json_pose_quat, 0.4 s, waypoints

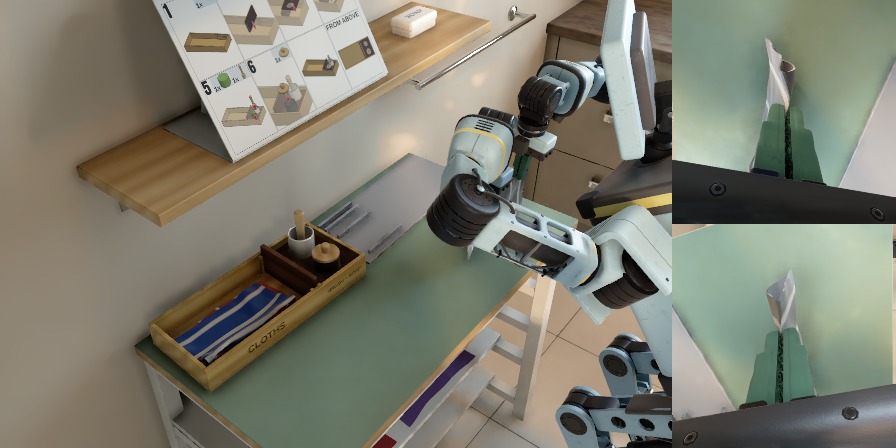R 454 -12 141, 11 1 -99, -99 1 -11, 2. L 457 162 141, 10 0 -99, 99 1 10, 2. Base. Camera -182 1259 1052, 56 -57 -61, -73 -68 -4
{"right": {"position": [0.454, -0.012, 0.141], "rotation": [0.042, -0.704, 0.708, -0.034], "gripper": 0.002}, "left": {"position": [0.457, 0.162, 0.141], "rotation": [0.037, 0.703, 0.710, 0.037], "gripper": 0.002}, "base": [0.000, 0.000, 0.000]}

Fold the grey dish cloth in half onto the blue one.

{"right": {"position": [0.445, -0.003, 0.158], "rotation": [0.055, -0.703, 0.708, -0.047]}, "left": {"position": [0.447, 0.171, 0.158], "rotation": [0.051, 0.702, 0.709, 0.048], "gripper": 0.003}}
